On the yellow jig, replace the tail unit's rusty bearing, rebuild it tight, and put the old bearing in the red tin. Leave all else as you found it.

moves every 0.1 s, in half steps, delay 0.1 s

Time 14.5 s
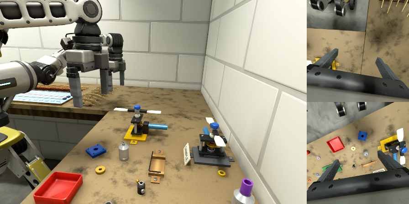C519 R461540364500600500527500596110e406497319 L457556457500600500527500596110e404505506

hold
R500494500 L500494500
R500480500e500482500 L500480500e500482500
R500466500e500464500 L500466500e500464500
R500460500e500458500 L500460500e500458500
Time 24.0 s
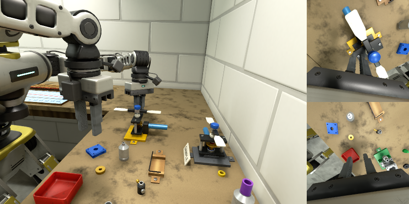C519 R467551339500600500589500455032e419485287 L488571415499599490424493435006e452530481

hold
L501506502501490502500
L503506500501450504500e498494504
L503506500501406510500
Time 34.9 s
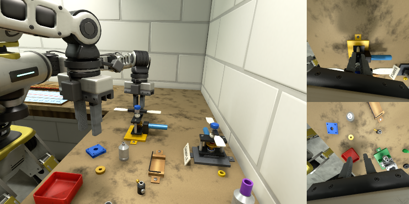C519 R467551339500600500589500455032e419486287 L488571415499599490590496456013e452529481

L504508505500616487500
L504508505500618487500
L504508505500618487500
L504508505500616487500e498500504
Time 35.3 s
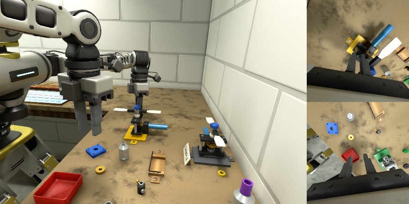C519 R467551339500600500589500455032e419486287 L488571415499599490522490403012e452529482

L504508502500616487500e500496500
L506508500500618487500
L506508500498610488500
L504506499498568494500
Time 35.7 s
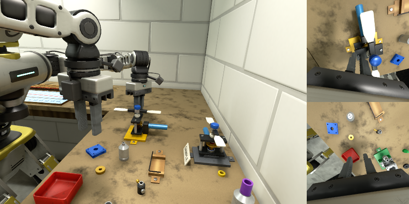C519 R467551339500600500589500455032e419486287 L488571416499600490438492422012e452529482

hold
hold
hold
L500508497500500500500
L500508497500500500488
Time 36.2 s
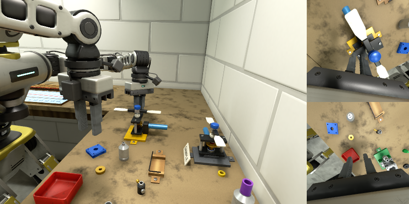C519 R467551339500600500589500455032e419486287 L488571416499600490424493436012e452530482

hold
hold
hold
L504508499498490501500
L504508499500450506500
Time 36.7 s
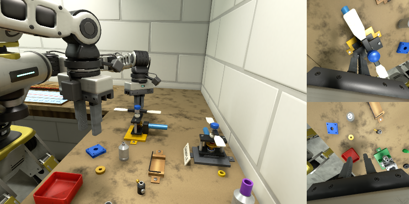C519 R467551339500600500589500455032e419486287 L488571416499600490423493436006e452530482

L504508499501404510500
L504508499502384512500e500498500
L506508500502380512500e498494504
L504508502502380512500e500496500
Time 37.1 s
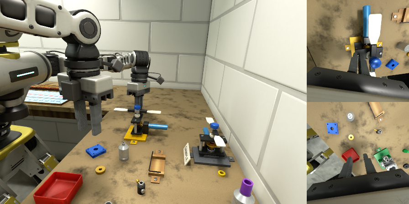C519 R467551339500600500589500455032e419486287 L488571415499599490471490405005e452529482

L505508503502380512500e500502500
L505508503503378510500e500502500
L504508505503378510500e500496503
L504508505502380512500
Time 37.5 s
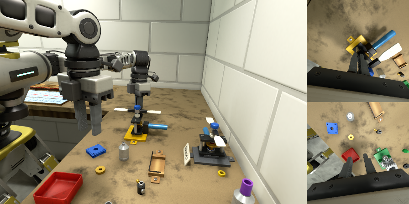C519 R467551339500600500589500455032e419486287 L488571415499599490557492418006e452529482

L502508506503380513500
L502508506503378513500
L501508507503378513500
L501508507503380513500e500498503
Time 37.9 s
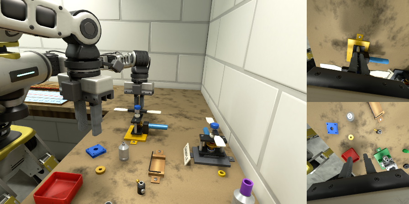C519 R467551339500600500589500455032e419486287 L489571415500599490600500494006e452528481

L501508507503380513500e498494501
L498508507503380513500e500498500
L498508507503380513500e500500500
L497508505502380514500e500500500
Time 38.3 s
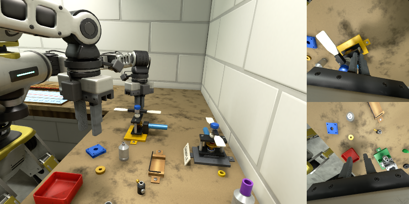C519 R467551339500600500589500455032e419486287 L489571415500600490567507574006e452528482

L497508505502380514500e500500500
L497508505502380514500e500498500
L497508503502380514500e500498500
L497508503502380514500e500500500
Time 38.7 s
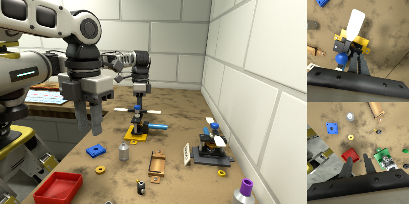C519 R467551339500600500589500455032e419486287 L489571415500600491483509598005e452527482

L497508503502380514500e500500500
L497508503502380514500e500498500
L498508501502380512500e500496500
L498508501502380512500e500498500
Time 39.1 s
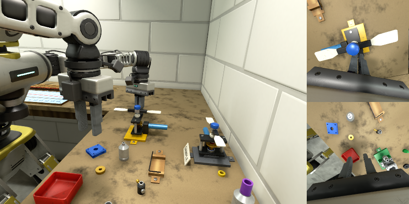C519 R467551339500600500589500455032e419486287 L489571416499600490412504548005e452526482

L500508500502396512510e500500500
L500508500500480503507e500500500
L496508498499568496500
L497508497499608490500
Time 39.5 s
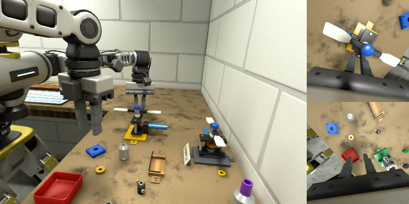C519 R467551339500600500589500455032e419486287 L489571416499600490400498492015e452525482

L500508500498616488500
L499508498499618490500
L503508503499618490500e500504500
L505508503498618488500
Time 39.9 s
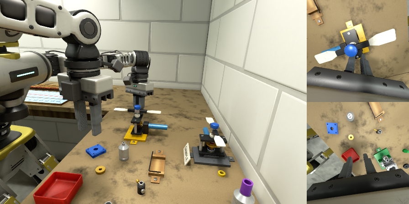C519 R467551339500600500589500455032e419486287 L488571415499600491429506570013e452527482

L505508503498616488500
L504508502500616487500e500506500
L506508500500616487500
L506508500498618488500
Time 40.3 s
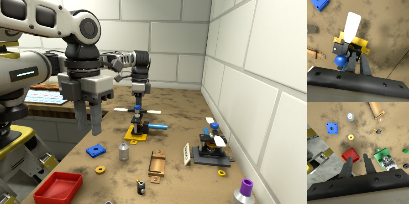C519 R467551339500600500589500455032e419486287 L488571416499600491511509599012e452527482

L502506499498618488500e500502503
L499506496498618488500
L499508496498618488500
L500508497498618488500
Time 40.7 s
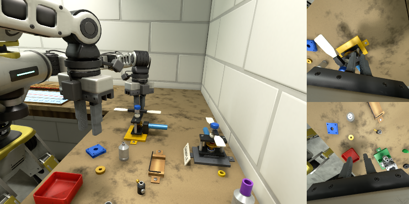C519 R467551339500600500589500455032e419486287 L489571416499600491585505553013e452528482

L503508500498618488500e500502503
L503508503500616487500e500498503
L504508505500616487500e498504501
L504508505501618489500e500506500
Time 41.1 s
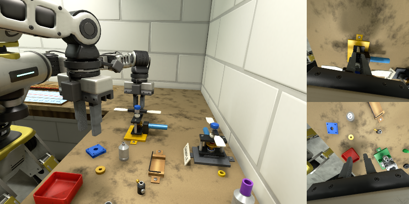C519 R467551339500600500589500455032e419486287 L488571415499599490594497467012e452528482

L504508505500618487500e500504500
L504508505500616487500e497506505
L504508505498616488500e500506500
L504508505500618487500e500504500
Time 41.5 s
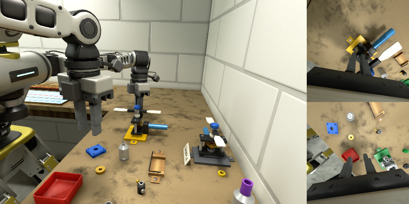C519 R467551339500600500589500455032e419486287 L488571415499599490533491406012e452529482

L503508503500618487500e500504500
L503508500498616488500e500504500
L504508499498608488500e500502500
L504508499499568493500e500502500
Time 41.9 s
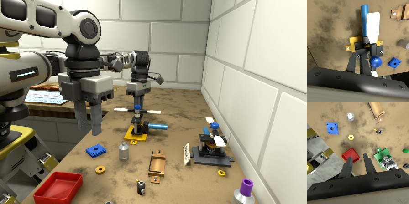C519 R467551339500600500589500455032e419486287 L488571416499600490446491416012e452529482

L503508497499524498500e500504500
Le500504500
hold
L502508496500500500488
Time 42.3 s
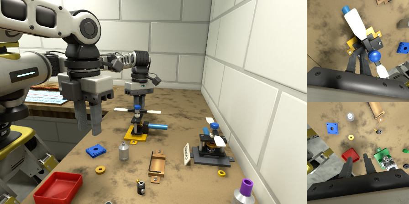C519 R467551339500600500589500455032e419486287 L488571416499600490423493436012e452529482

hold
hold
hold
L504508499498490501500
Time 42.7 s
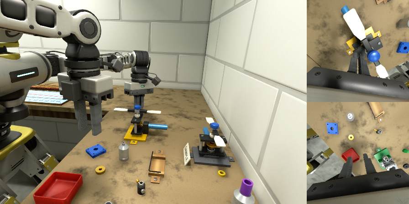C519 R467551339500600500589500455032e419486287 L488571416499600490423493437006e452529482

L504508499500448506500
L504508499501404510500
L504508499502384512500
L506508500502380512500
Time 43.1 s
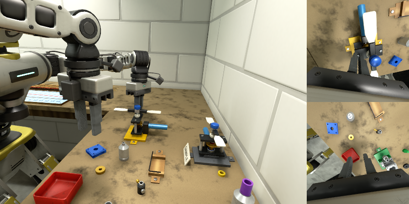C519 R467551339500600500589500455032e419486287 L488571415499599490461490408005e452529482

L506508500502380512500e498496504
L505508503502380512500
L505508503503378510500
L505508503503378510500
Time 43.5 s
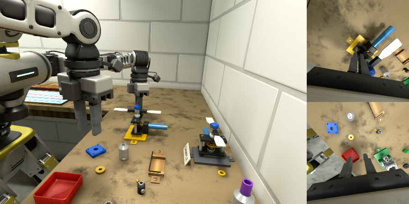C519 R467551339500600500589500455032e419486287 L488571415499599489547491412005e452529482

L505508506502380512500e500496503
L504508507503380513500
L504510507503378513500
L501508507503378513500
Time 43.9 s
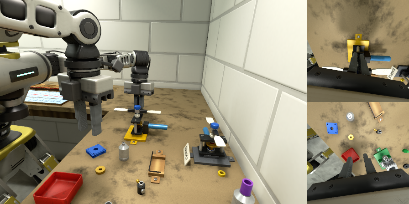C519 R467551339500600500589500455032e419486287 L489571415499599490598499483006e452528481

L501508507503380513500
L500508506503380513500e500496503
L498508507503380513500e497490503
L498508507503380513500
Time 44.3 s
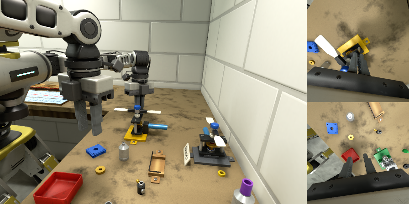C519 R467551339500600500589500455032e419486287 L489571415500599490575506566005e452528482

L497508505503380516500
L497508505502380514500
L495508504502380514500
L497508503502380514500e498494501
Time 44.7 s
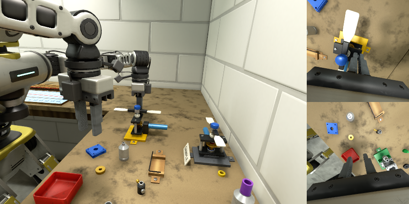C519 R467551339500600500589500455032e419486287 L489571415500600491494509599005e452527481

L497508503502380514500
L496508501502380514500
L496508501500380513500
L497508500500382513500
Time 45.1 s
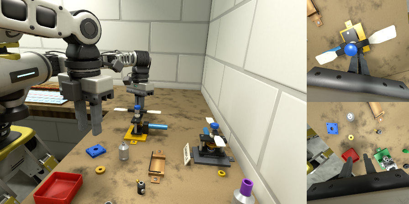C519 R467551339500600500589500455032e419486287 L489571416499600490418505557005e452526482

L497508500502382514500e500494500
L499508498502396512510
L500508500500474503507
L500508500499560496500
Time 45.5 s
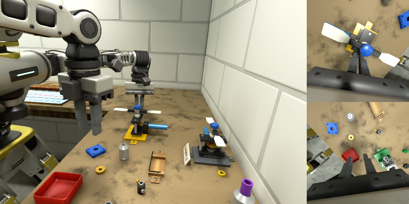C519 R467551339500600500589500455032e419486287 L489571416500599490401498486015e452525482

L498508501501598492500
L500508500499608490500
L499508496498610491500e502502496
L502508499499608490500e500500500
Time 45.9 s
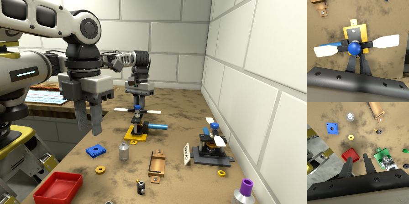C519 R467551339500600500589500455032e419486287 L488571416499600491417504556012e452527482

L502508499498608491500e500502500
L503508500499608490500
L503508500498608488500
L503508500498608488500
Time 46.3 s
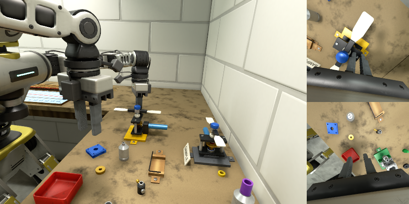C519 R467551339500600500589500455032e419486287 L488571415499600491486509599013e452526482

L506508500499608490500
L504508499499608490500
L503508497497608490500e500504503
L503508497497608490500e498500501
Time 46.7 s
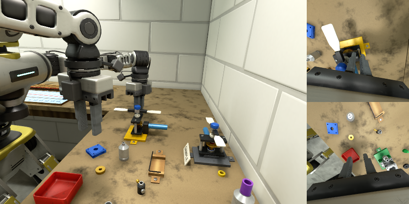C519 R467551339500600500589500455032e419486287 L488571416499600491563507577013e452528481

L503508497498608488500e500502500
L502508496499608490500e500506500
L502508499499608490500e500506500
L504508502497608490500e498506501
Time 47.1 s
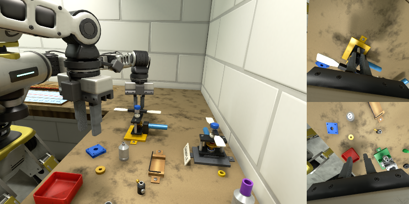C519 R467551339500600500589500455032e419486287 L488571415499600491600501506012e452528481

L503508503498608488500e498504504
L503508503499600490500
L503508503500562494500
L504510505500522497500
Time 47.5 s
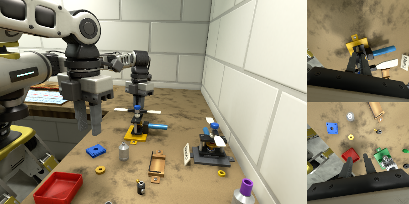C519 R467551339500600500589500455032e419486287 L488571415499600490576495436013e452528481

hold
hold
L504510505
L504510505502498499488
hold
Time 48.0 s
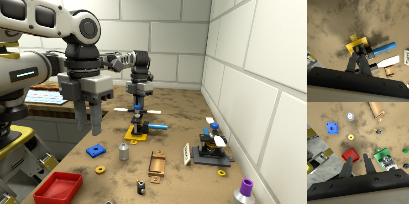C519 R467551339500600500589500455032e419486287 L488571415499599490573494432012e452529481

hold
hold
L503510503501490502500
L504510505504452505500
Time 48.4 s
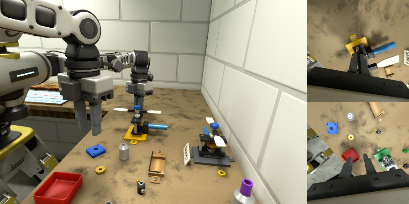C519 R467551339500600500589500455032e419486287 L488571415499599490574493433005e452529481

L504510505506412508500
L502510506506394508500
L501510504506390508500e503496497
L501510504506388508500e504490492
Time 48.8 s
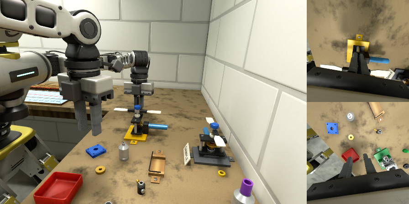C519 R467551339500600500589500455032e419486287 L489571415501600492599499490005e453529481

L500508506506388508500e502492496
L500508506506388508500
L498508504506388508500
L498508504505390506500
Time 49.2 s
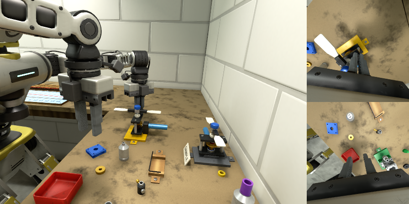C519 R467551339500600500589500455032e419486287 L489571415501600496574502567005e453527479

L495508504502390506500
L495508504501390504500e500496500
L496506501500390506500e500494500
L496506501500388506500
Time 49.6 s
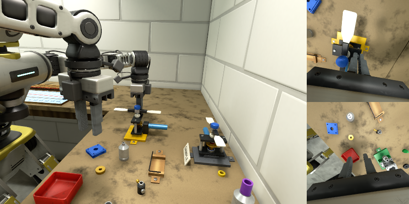C519 R467551339500600500589500455032e419486287 L489571415501600498501502600005e453526479

L494506500500388506500
L494506500500390506500
L496504498500390506500e500498500
L496504498501390504500
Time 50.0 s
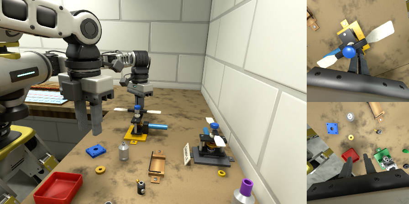C519 R467551339500600500589500455032e419486287 L489571416500600497427502568005e453526479

L497504497501390504500
L497502497500390506500e500498500
L497502497498396504500
L499502496500436500500
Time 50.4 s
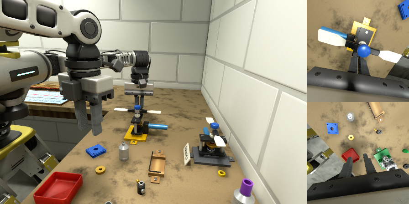C519 R467551339500600500589500455032e419486287 L489571416499600497400499493005e453525479

L500502497500476500500
hold
hold
L500506497
L500508497
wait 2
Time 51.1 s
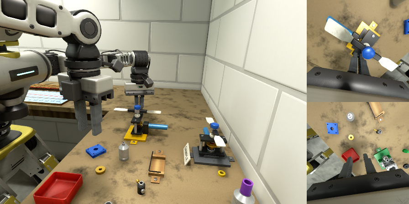C519 R467551339500600500589500455032e419486287 L488571416500600497403499474005e453525479

L500506497491500502510
L499504496486508502507
L502502499490546498500
L500502497495586494500e498500501
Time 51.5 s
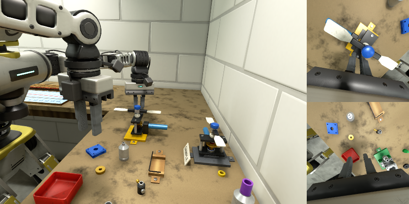C519 R467551339500600500589500455032e419486287 L488571415499600491402498482012e452526481

L500502497498606491500
L500502497497610490500
L500502497497612490500
L500502497499612490500e500502500
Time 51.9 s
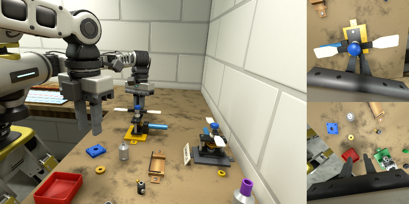C519 R467551339500600500589500455032e419487287 L488571415499600490418505557012e452527482

L502502499499610490500
L503502500498610491500
L503502500498610488500
L503502500498610488500e500502503
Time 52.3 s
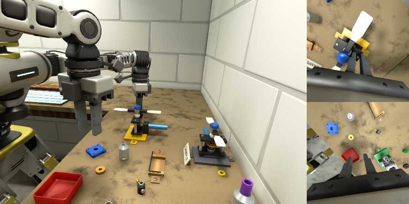C519 R467551339500600500589500455032e419486287 L488571415498600491489509599012e452528481

L502502499498610488500
L502502499498610488500
L502502499499610490500e502500499
L502502499499604490500
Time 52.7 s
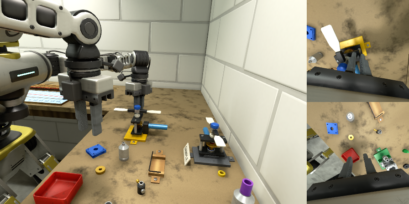C519 R467551339500600500589500455032e419486287 L488571415499600491567507574012e452529481

L502502499498564494500
L502502499499522498500
hold
hold
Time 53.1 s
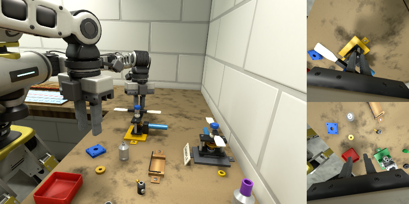C519 R467551339500600500589500455032e419486287 L489571415499600491591505542012e452529481

hold
L503502500500500500488
hold
L502502499500498500500
hold
